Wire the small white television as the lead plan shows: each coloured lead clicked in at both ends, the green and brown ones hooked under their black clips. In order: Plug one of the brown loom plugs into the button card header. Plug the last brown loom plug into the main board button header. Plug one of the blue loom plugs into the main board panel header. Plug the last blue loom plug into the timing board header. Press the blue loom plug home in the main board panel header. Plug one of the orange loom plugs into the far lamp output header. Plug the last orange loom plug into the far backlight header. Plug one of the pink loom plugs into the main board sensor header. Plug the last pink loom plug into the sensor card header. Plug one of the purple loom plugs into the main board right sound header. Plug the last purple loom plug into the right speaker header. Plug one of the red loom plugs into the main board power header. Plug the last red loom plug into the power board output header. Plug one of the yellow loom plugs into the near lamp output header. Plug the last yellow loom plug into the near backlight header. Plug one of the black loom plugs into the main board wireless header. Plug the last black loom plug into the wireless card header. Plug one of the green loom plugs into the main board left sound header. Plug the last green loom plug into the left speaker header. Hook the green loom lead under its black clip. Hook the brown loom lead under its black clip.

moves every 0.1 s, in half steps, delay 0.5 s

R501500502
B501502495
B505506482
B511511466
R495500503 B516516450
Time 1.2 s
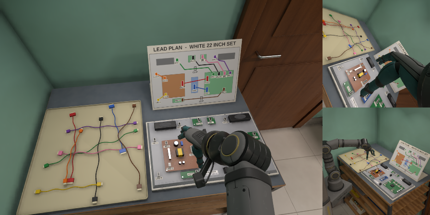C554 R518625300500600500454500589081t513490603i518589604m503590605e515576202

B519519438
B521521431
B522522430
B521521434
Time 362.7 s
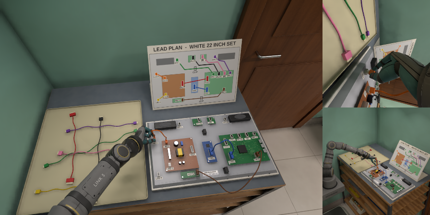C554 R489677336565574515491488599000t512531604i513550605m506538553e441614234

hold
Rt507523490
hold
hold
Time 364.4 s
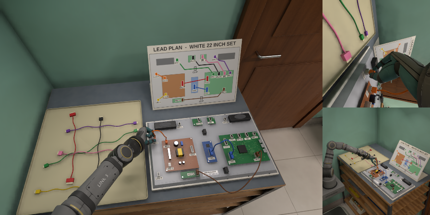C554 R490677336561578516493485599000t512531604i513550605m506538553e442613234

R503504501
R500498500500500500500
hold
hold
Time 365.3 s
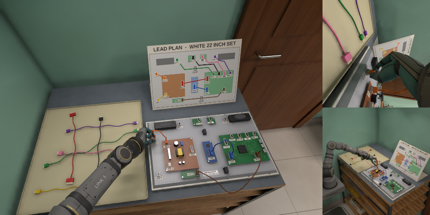C554 R489678336561577517495483598000t512531604i513550605m506538553e440614233

Rt500499500i500502500
Rt500498500i500502500
Rt501494500i500504500m500500501
Rt501493500i500504500m500500503
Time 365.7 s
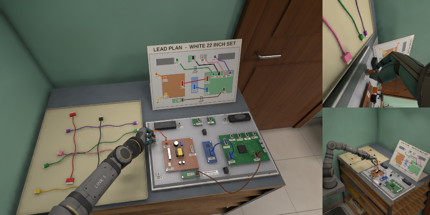C554 R489678336561577517495483598002t512530604i513551605m506538553e440614234

Rt501495500m500500505
Ri499500500m500500505
Ri500499500m499500505
Ri500499500
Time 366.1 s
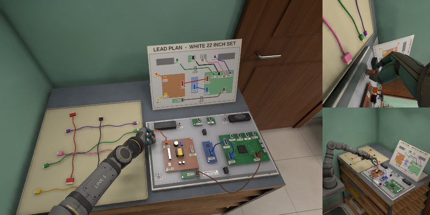C554 R489678336561577517495483598006t512527604i513554605m506538553e440614234

hold
Rm500500502
hold
hold
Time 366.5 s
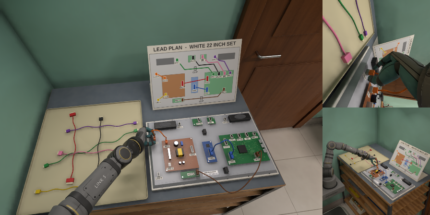C554 R489678336561577517495483598012t513522604i513557605m506537558e440614234

R496492498
R491482496m500499501
R485466495
R481454495
R481440495
R480430494
R480424494
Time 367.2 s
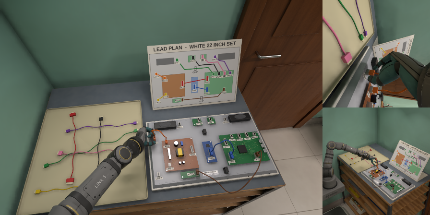C554 R489677336561577517495483598012t513522604i513556605m505537562e440614233

R480426494
R486446497
hold
R498490501
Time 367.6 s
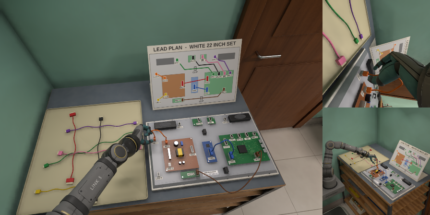C554 R486669335561577517495483598011t513522604i513556605m505536562e443610228

hold
hold
hold
hold
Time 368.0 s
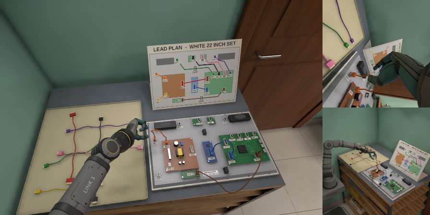C554 R483659334561578517495482598011t513522604i513556605m505536562e446608225

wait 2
R502456499
R502420499
R502420499
R503452501
hold
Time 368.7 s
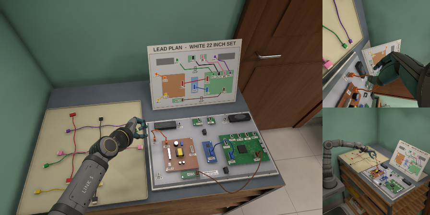C554 R482658334561577517495483598011t513522604i513556605m505536562e446607224

hold
hold
hold
R503496501
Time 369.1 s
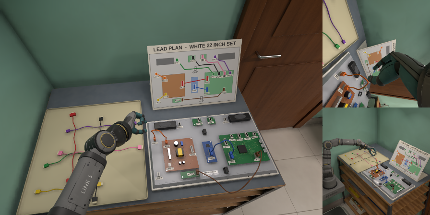C554 R482647334561578517495483598011t513522604i513556605m505536562e450605222

R503488501e500490500
R503474501e500476500
R500460500e500460500
R500446500e502450499
R500436500e504446500
R501438502e503446501
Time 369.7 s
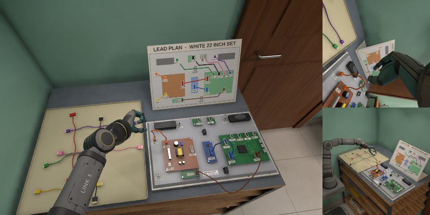C554 R482646334561577517495483598011t513522604i513556605m505536562e451604222

R503442501e503446501
R503446501e500446500
R503446501e500446500
R501448502e498446501
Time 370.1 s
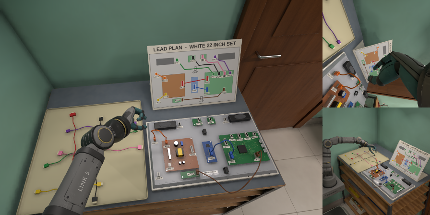C554 R482639334561577517495483598011t513522604i513556605m505536562e451597222

R501446502e500446500
R501448502e498446501
R502446499e500446500
R502448499e500446500
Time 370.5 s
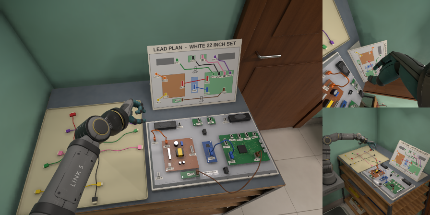C554 R483631334561578517495483598011t513522604i513556605m505536562e451590222

R500446500e500446500
R501446502e498446501
R501446502e498446501
R501450502e498446501
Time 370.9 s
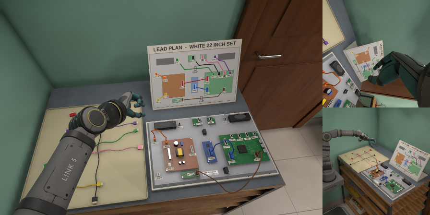C554 R482622334561577517495483598011t513522604i513556605m505536562e451581222

R503460501e497450502
R503476501e497466502
hold
R501496502
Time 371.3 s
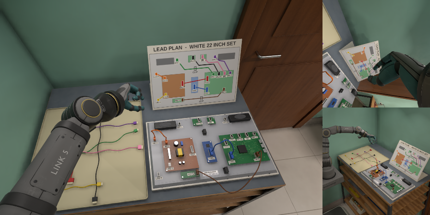C554 R482612334561577517495483598011t513522604i513556605m505536562e451570222

hold
hold
hold
hold
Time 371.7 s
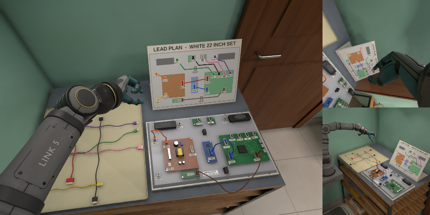C554 R483606334561577517495483598011t513522604i513556605m505536562e450564222

B502492500
B505479500
B508465500
B511454501
B513445501
R501500502 B514439501
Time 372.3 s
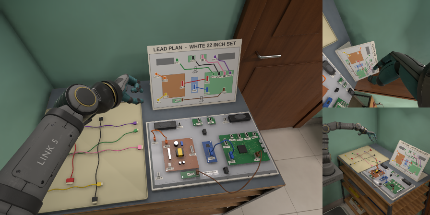C554 R482605334561577517495483598011t513522604i513556605m505536562e451564222

B515437500
B515440501
B513446501
B510455501
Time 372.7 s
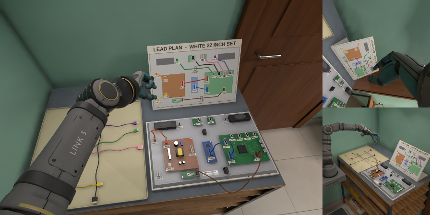C554 R495605338561577517495483598011t513522604i513556605m505536562e463564227

B508466500
B505480500
hold
hold
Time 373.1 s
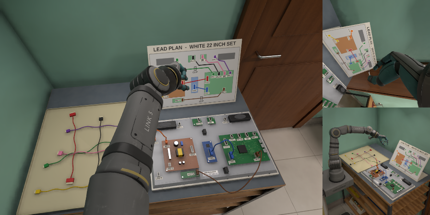C554 R522606348561578517495483598011t513522604i513556605m505536562e492564237

hold
hold
hold
hold
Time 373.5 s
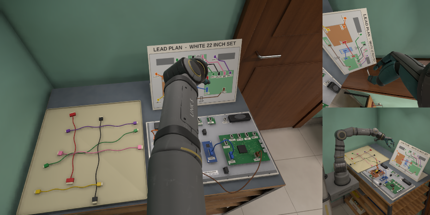C554 R534606352561578517495483598011t513522604i513556605m505536563e502564241

hold
hold
hold
hold
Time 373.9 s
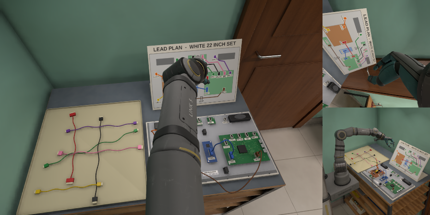C554 R533605352561577517495483598011t513522604i513556605m505536562e501564241

hold
R503500501
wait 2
R471528492498500497500t500497500i500503500
R441558480496500493500
R414582471492500491500
R407588468492500491500
R409590467492502491500
R409590467494502490500
R409590467493500488500
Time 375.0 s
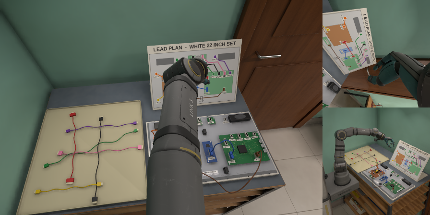C554 R531607351561577517495483598013t513521604i513557605m505536563e498565240

R407590468492500491500
R409592467493500493500
R409592467493500493500
R408592465493500493500
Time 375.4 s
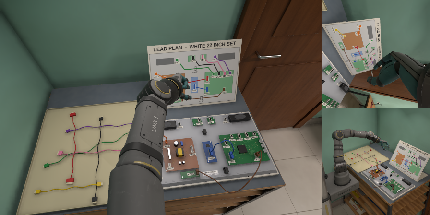C554 R518620347565575514494487599015t513520604i513559605m505536563e489569238

R409590467493500493500
R407590468494500494500
R410592468494500494500
R421598471495500496500
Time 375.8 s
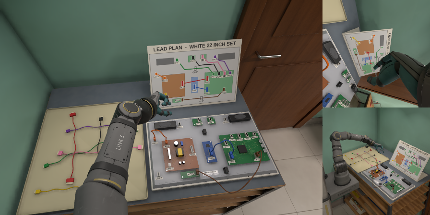C554 R502635341570571511494491599015t513519604i513559605m505536563e478578236

R436606476495500496500
R455612483498500497500
R470612490498500497500
R482598494
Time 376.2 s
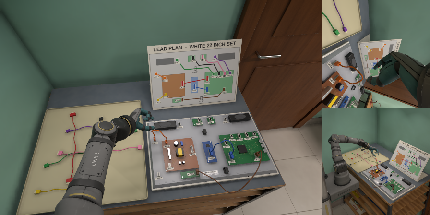C554 R487650336573568508493495600015t513519604i513559605m505536563e470587235

R493578497
R499550498498500501500
hold
hold
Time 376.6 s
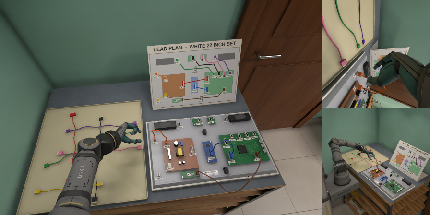C554 R475667332575566506494498600015t513519604i513559605m505536563e464599236

hold
hold
hold
hold
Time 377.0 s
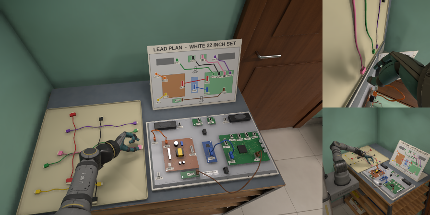C554 R473681331576565506494499600015t513519604i513559605m505536563e461609238

hold
R501510502501498497500
R501522502501496497500
R501526502501496497500
R500520500
R500514500
R500512500
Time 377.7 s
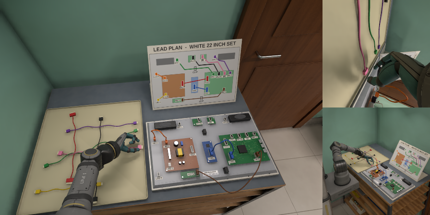C554 R472682331576565506494499600015t513519604i513559605m505536563e461609238

hold
hold
hold
R503500501
